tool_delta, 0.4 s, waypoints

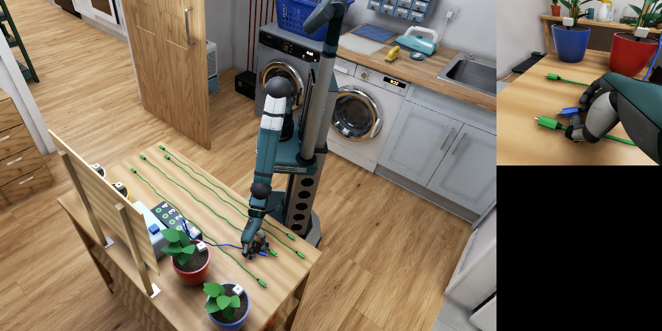R 81 1039 635, 37 82 -44, -77 1 -64, 16, tips 16 25 107, 17 68 108, 6 43 74. Base. Camera 1038, 3 69 73, 100 -4 0

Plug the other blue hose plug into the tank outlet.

R502500505500500499499t500501500i499500500m500500500 B500500500
